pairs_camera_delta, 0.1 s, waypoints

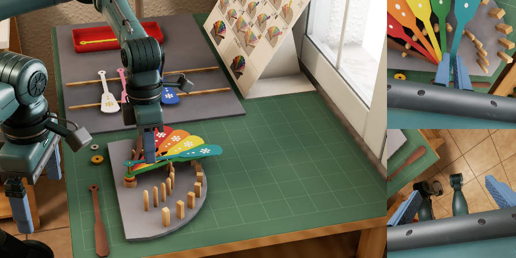R -231 103 911, 0 82 58, -15 57 -81, 110. L -87 52 1195, 4 90 44, 23 42 -88, 9. Base. Camera 808, 0 -82 -58

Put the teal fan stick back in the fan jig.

R: position x=+0 y=+0 z=+0 | L: position x=-1 y=+8 z=+6 rotation rx=+0.1 ry=+0.0 rz=+0.0 grip=-9 | base forward=+0 left=+0 turn_left=+0.0
